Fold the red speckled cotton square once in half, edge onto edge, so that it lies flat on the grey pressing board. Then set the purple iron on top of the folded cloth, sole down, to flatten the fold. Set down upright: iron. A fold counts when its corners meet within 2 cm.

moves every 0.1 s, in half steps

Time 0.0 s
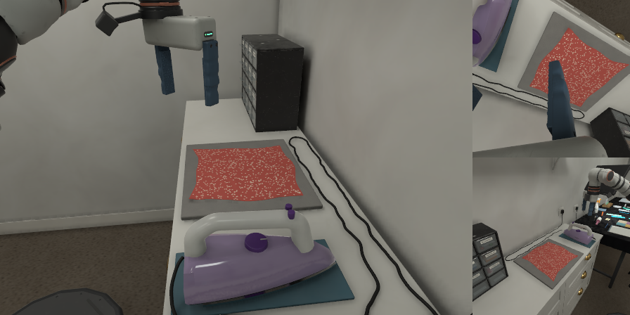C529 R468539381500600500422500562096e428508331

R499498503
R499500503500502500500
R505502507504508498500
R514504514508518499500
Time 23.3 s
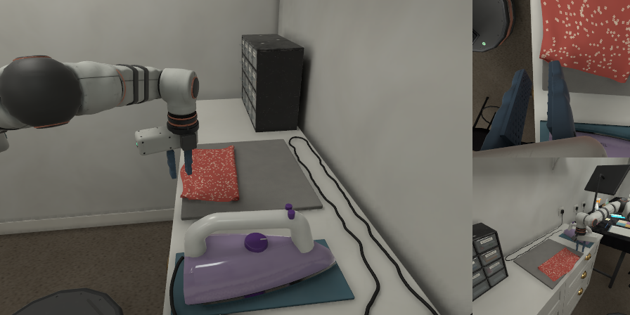C529 R466595403495600508589501545026e437526340

R498514501499502498496
R496530502496506495500
R496546502492512492500
R498554501489516489500
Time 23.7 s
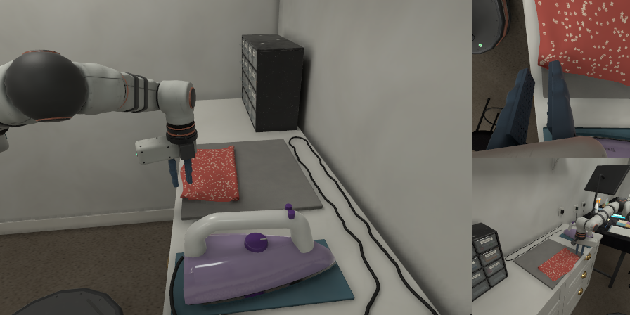C529 R466603403500600504592499539022e438525342

R498546501492512492500
R497532503497506497500
R499522503
R500516500
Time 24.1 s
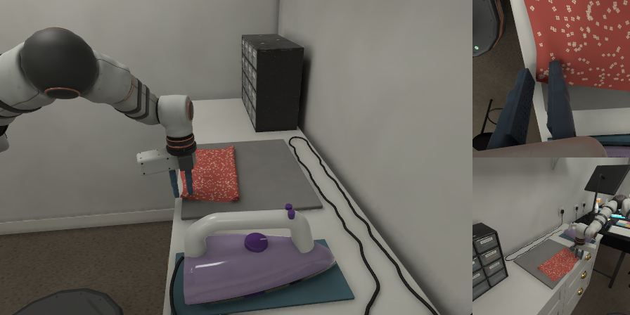C529 R466610403502600501594498535022e440519350

R498508501
hold
hold
R498500501500500500494
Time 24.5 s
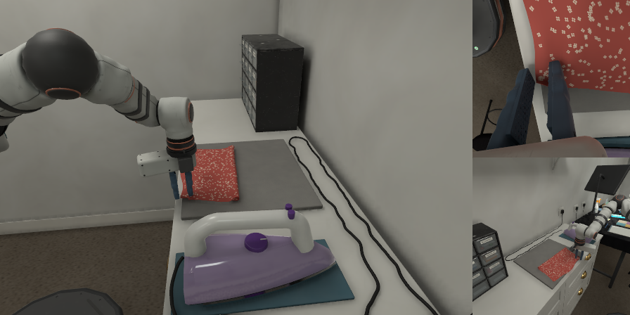C529 R466611403502600501594498535022e440519350

hold
hold
hold
R498500501500500500495
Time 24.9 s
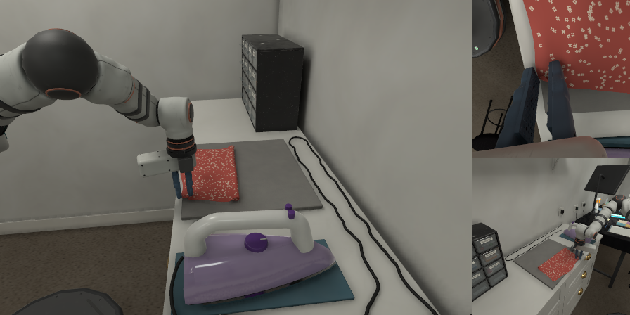C529 R466611403502600501594498535013e440519350

hold
R498500501500500500496
hold
R500500500500500500494
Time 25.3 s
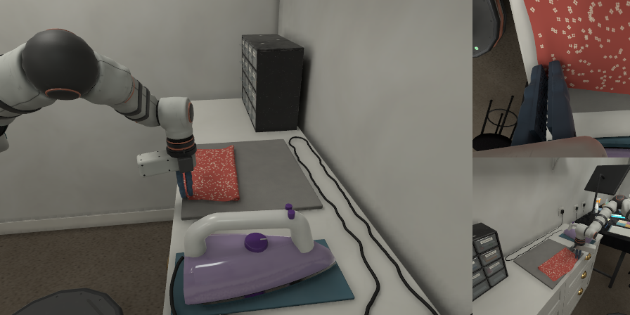C529 R466611403502600501594498535003e440520350

hold
R498500501
hold
hold
R502492506
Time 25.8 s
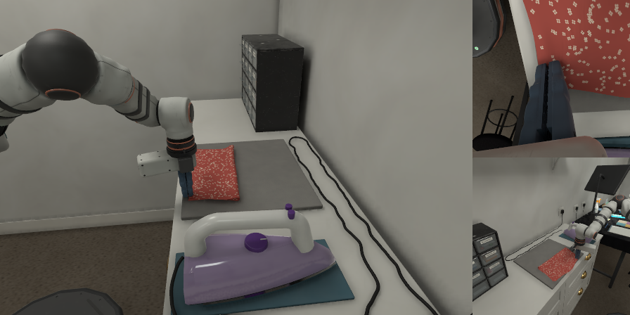C529 R466611403502600501594498534002e440520350

R508480510
R519468514
R531460517
R541460515
